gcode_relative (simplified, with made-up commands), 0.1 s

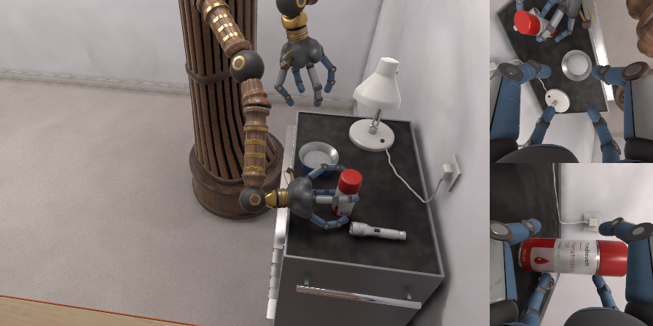R 938 -256 1046, 49 87 -9, 64 -30 71, 138, tips 0 -81 179, 75 0 179, 0 77 179, -75 0 179. L 693 -205 1263, 33 7 -94, -31 -93 -18, 101, tips 0 61 179, 60 0 179, 0 -60 179, -61 0 179. Camera 1356 -938 2005, -54 40 -74, 59 80 0

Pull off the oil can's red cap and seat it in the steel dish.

T1 G91 G1 X0.0 Y0.1 Z0.0 A0.0 B0.0 C0.0 S132.2
T1 M100 (thumb) 0.0 1.7 0.0
T2 G91 G1 X0.0 Y0.0 Z0.0 A0.0 B0.0 C0.0 S102.2
